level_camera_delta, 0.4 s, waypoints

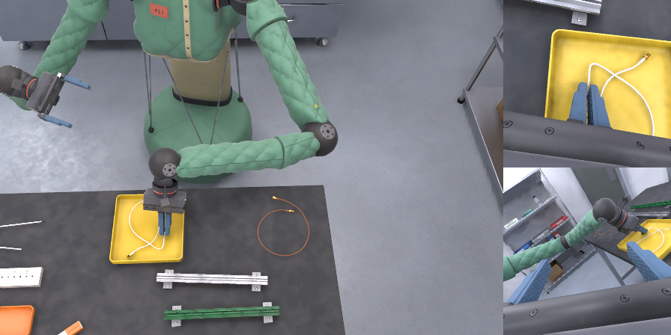R -461 1077 880, 93 7 -35, -35 33 -88, 110. L -211 1279 593, -5 83 -55, -99 0 10, 4. Camera 1305, 2 84 54, 100 -3 0

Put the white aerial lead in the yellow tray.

R500500500500500500500 L500501500499500500516
